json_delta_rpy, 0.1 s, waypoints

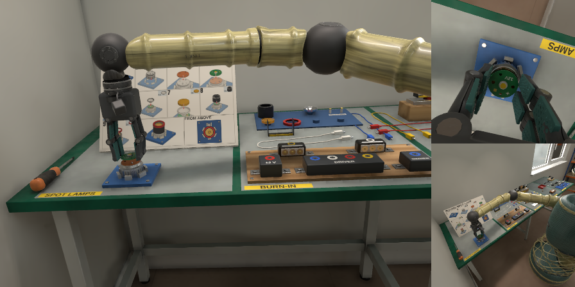R 829 238 73, -1 0 -100, 62 78 0, 44. Base. Camera 62 479 367, 79 -51 -35, -56 -82 -7

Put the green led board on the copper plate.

{"arm": {"position": {"x": 2.1, "y": 0.0, "z": -3.5}, "rotation": {"roll": 0.1, "pitch": -0.2, "yaw": -0.5}, "grip": 0.37}}
